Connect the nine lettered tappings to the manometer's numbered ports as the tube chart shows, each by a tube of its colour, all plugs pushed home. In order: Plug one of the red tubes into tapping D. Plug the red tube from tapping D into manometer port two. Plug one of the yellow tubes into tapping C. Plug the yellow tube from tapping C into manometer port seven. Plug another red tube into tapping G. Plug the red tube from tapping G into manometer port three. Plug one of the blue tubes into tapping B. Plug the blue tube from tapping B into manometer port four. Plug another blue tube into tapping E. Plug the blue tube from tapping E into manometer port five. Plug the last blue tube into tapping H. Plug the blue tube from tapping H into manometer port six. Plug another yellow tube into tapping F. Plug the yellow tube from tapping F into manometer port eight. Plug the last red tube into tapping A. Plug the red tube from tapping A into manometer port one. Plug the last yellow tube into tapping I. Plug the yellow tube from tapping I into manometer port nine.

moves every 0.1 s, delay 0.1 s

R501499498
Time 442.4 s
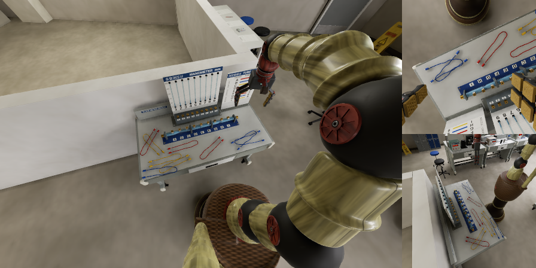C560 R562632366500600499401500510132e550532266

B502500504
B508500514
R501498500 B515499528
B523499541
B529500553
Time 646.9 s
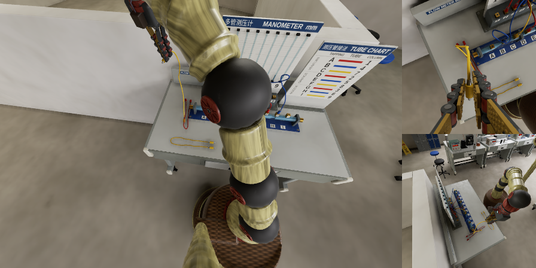C560 R467572381514596525583502444012e516537283

R535443476513519502500
R534444476513518502500
R531448477512516503500
R527456481510513503500
R520469487507509502500
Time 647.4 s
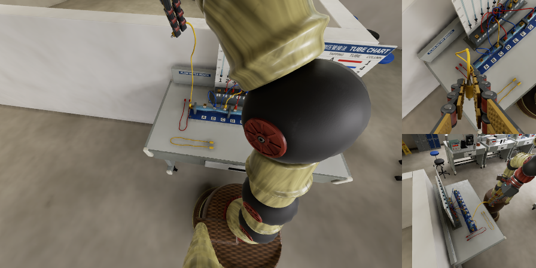C560 R483545371519590540563520425012e526529268

R513479491504506501500
R506490495502503500500
R503495497
R502498498
hold
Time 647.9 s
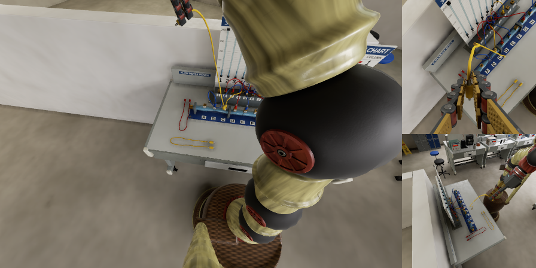C560 R486540369521588542559524422012e528528266

hold
hold
hold
hold
R502498498
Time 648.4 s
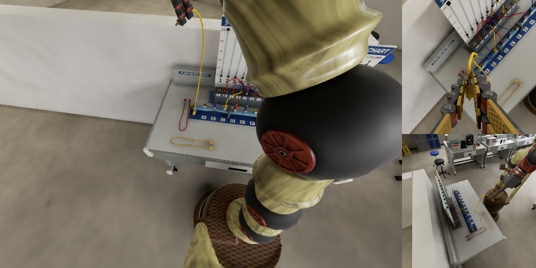C560 R486540369521588542559524422012e528528266

hold
hold
R501499498
hold
hold
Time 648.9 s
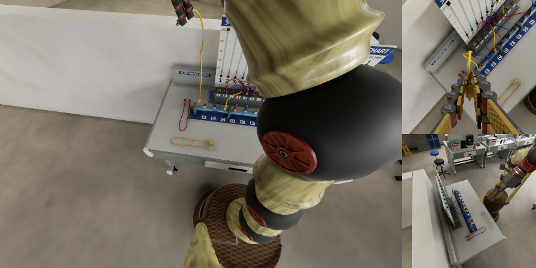C560 R486540368521588542559524422012e528528265

hold
hold
hold
hold
hold
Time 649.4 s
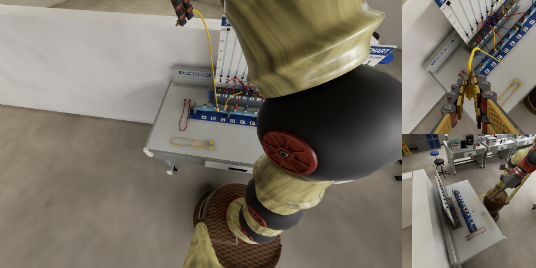C560 R486540368521588542559524422012e528528265

hold
hold
hold
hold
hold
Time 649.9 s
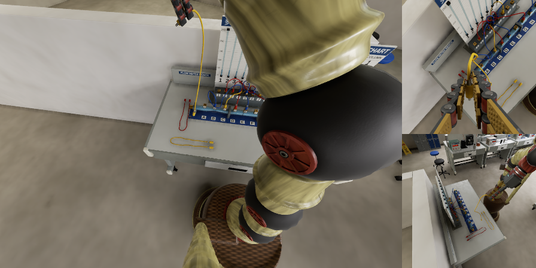C560 R486540368521588542559524422012e528528265

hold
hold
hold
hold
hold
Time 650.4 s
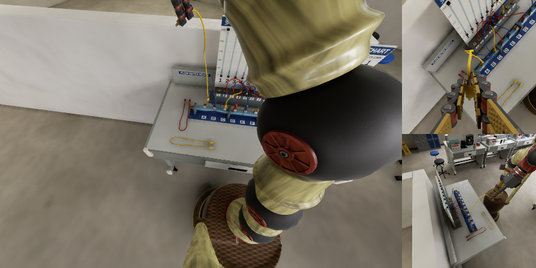C560 R486540368521588542559524422012e528528265

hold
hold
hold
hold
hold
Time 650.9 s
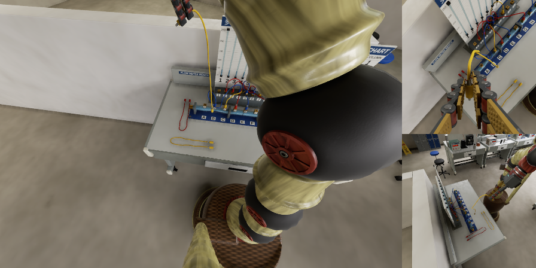C560 R486540368521588542559524422012e528528265

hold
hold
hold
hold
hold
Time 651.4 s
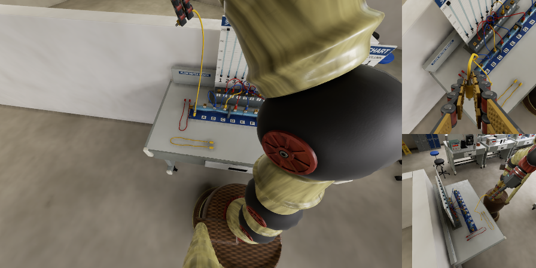C560 R486540368521588542559524422012e528528265

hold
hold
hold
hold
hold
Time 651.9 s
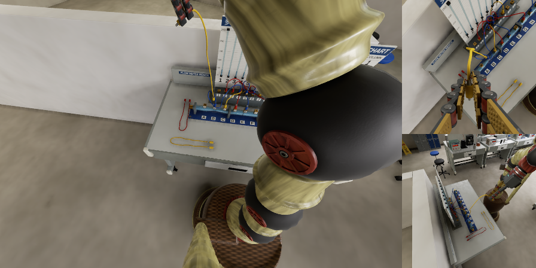C560 R486540368521588542559524422012e528528265

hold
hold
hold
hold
R506499493501502500500
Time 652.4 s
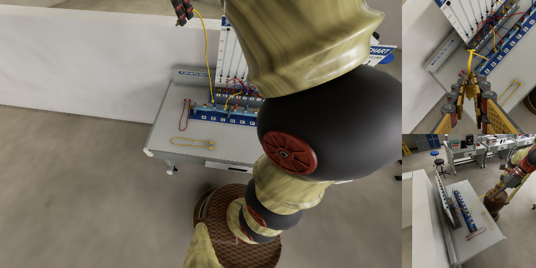C560 R486540368521588542559524422012e528528265

R511501486502503500500
R519502474503505501500
R527504465503508501500
R536508458503510501500
R542513457502511501500
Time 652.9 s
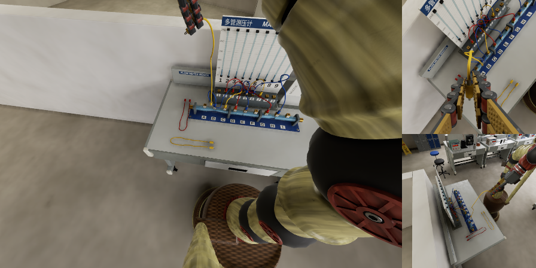C560 R497543355525586544549528418012e540524249

R549517461499512500500
R554520467496512500500
R557523475493511498500
R560525479492511497500
R561525480491511497500
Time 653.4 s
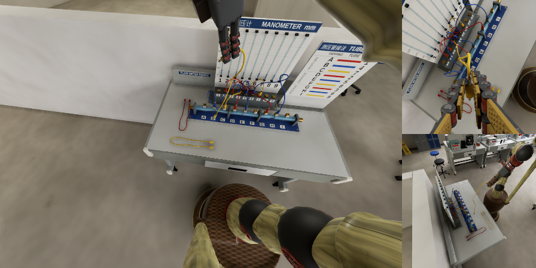C560 R524555340533588534533523408012e553524231

R562525480492511496500
R562524479492511496500
R562525480492511495500
R562525481492511495500
R561525482493512495500
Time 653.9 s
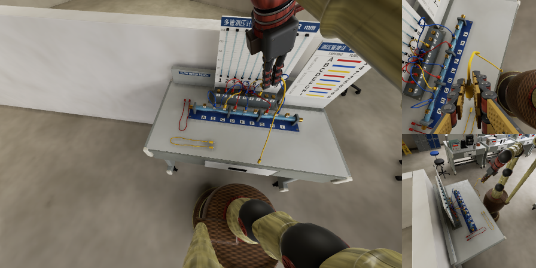C560 R555569330542589514515508402012e552526221

R556524485497514496500
R548523489503516498500
R536521497511520502500
R525520504519524507500
R514519512526529512500
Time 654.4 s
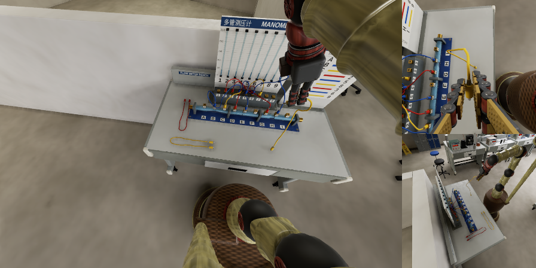C560 R576582326543590509483519403012e547527215

R507519516530532516500
R503518518531534519500
R502517519530534522500
R503517519529533524500
R503517519527533526500
